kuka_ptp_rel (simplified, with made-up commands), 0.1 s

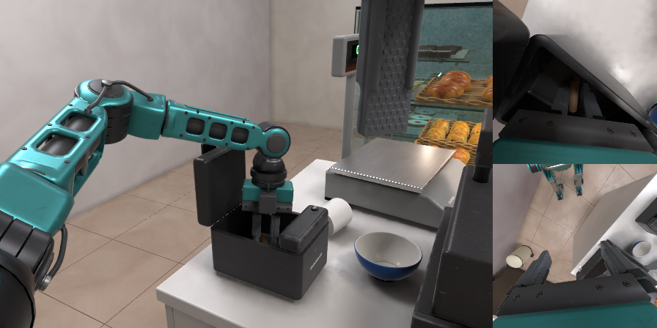R joints 155 1 -114 66 -24 103 -122, 346 20 417, 0 0 -100, 0 100 0, 94. L joints -40 109 22 81 112 -78 -108, 397 522 49, -8 -7 -99, 96 -28 -6, 23. Torso joints 202. Camera 220 -125 472, 20 91 -36, 97 -23 -3

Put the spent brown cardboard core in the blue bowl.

R: PTP_REL {A1 -0.02, A2 -0.05, A3 0.00, A4 -0.06, A5 0.00, A6 0.02, A7 0.00}
L: PTP_REL {A1 -0.14, A2 0.03, A3 0.03, A4 -0.11, A5 0.07, A6 0.06, A7 -0.09}
L: GRIP(21.3)
